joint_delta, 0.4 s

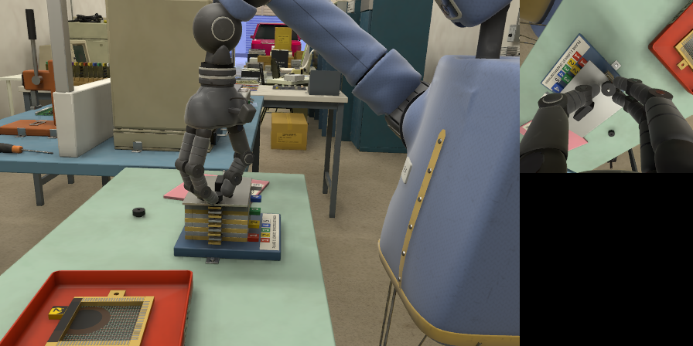R joints 131 16 -99 122 -70 34 159, 522 77 122, 0 0 -100, 77 64 0, 20, tips 0 -22 176, 15 21 178, -15 21 178. Torso joints 462. Base. Camera 455 829 379, -1 -96 -29, -100 0 3

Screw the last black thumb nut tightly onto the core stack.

R502500501499499502498506t500497500i500503500m500502500 B500500500
